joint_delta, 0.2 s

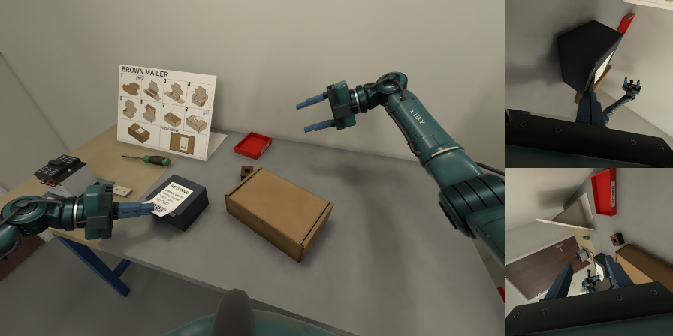R joints 64 31 -33 54 -77 80 -148, 646 -190 1069, 25 86 -45, -24 -39 -89, 60. L joints 16 62 -28 99 -51 51 27, 454 222 941, 30 -89 -35, 37 -23 90, 0. Torso joints 418. Base. Head -4 41. Camera 114 -6 1354, 75 -5 -66, -7 -100 0

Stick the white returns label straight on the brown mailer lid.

R501500500499500500499500 L496541518537518496527499 B500500500
